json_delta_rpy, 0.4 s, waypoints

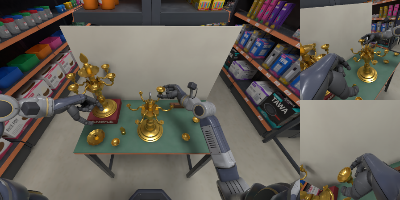R 577 -59 238, 28 90 -32, 95 -31 -5, 33, tips 15 14 124, 15 79 125, 6 44 72, -10 41 62, -21 39 58. L 386 212 292, -6 -52 -85, -90 40 -18, 32, tips 15 -14 124, 15 -79 125, 6 -43 74, -10 -40 66, -21 -39 59. Base. Head 0 47. Camera 112 1 673, 68 0 -73, 0 -100 0

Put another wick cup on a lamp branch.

{"right": {"position": {"x": -1.0, "y": -2.6, "z": 1.1}, "thumb": {"thumb_x": 0.0, "thumb_y": 0.5, "thumb_z": 0.0}, "index": {"index_x": -0.1, "index_y": -0.1, "index_z": -0.1}, "middle": {"middle_x": -0.1, "middle_y": -0.2, "middle_z": 1.7}, "ring": {"ring_x": 0.0, "ring_y": 0.2, "ring_z": 3.4}, "little": {"little_x": 0.5, "little_y": -0.2, "little_z": 1.8}}, "left": {"position": {"x": 0.0, "y": 0.1, "z": 0.0}, "thumb": {"thumb_x": 0.1, "thumb_y": -0.1, "thumb_z": 0.0}, "index": {"index_x": 0.0, "index_y": 0.2, "index_z": 0.0}, "middle": {"middle_x": 0.0, "middle_y": 0.0, "middle_z": 0.1}, "little": {"little_x": 0.1, "little_y": 0.0, "little_z": -0.6}}}
